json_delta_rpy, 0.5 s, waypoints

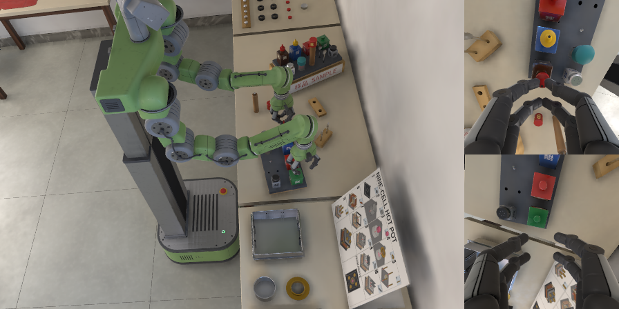R 552 -198 170, 0 0 -100, 93 37 0, 40, tips 19 -28 146, 18 28 147, -18 28 146, -18 -28 146. L 491 69 146, 0 0 -100, -96 -26 0, 4, tips 19 11 146, 18 -10 146, -18 -4 147, -18 7 147. Base. Camera 424 -1126 1612, -9 57 -82, 99 -1 -11

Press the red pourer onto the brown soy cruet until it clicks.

{"right": {"position": {"x": 0.3, "y": 0.5, "z": 0.0}, "rotation": {"roll": 0.0, "pitch": 0.0, "yaw": -0.4}, "thumb": {"thumb_x": -0.2, "thumb_y": 0.3, "thumb_z": 0.0}, "index": {"index_x": 0.0, "index_y": 0.1, "index_z": -0.1}, "middle": {"middle_x": 0.0, "middle_y": 0.3, "middle_z": 0.1}, "ring": {"ring_x": 0.0, "ring_y": 0.7, "ring_z": 0.1}}, "left": {"position": {"x": 0.0, "y": 0.0, "z": -4.0}, "rotation": {"roll": 1.0, "pitch": -1.7, "yaw": 0.0}, "grip": 0.00, "thumb": {"thumb_x": 0.0, "thumb_y": -9.6, "thumb_z": -4.1}, "index": {"index_x": 0.0, "index_y": 12.6, "index_z": -5.9}, "middle": {"middle_x": 0.0, "middle_y": 14.9, "middle_z": -7.3}, "ring": {"ring_x": 0.0, "ring_y": -15.2, "ring_z": -6.8}}, "base": {"forward": 0.5, "left": 0.6, "turn_left": 0.0}}
